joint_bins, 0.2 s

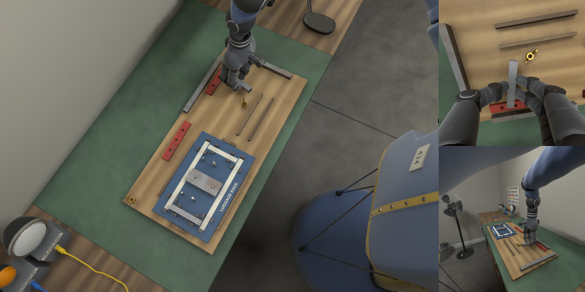R joints 122 47 -120 122 -72 14 97, 648 -250 66, 2 3 -100, 41 91 4, 10, tips 0 -17 176, 15 16 178, -15 16 178. Torso joints 544. Base. Camera 470 321 992, 16 -33 -93, -95 -32 -5

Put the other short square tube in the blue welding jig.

128 124 130 129 127 128 131 0 128 128 128 128 128 128 128 128 128 128 128 128 128
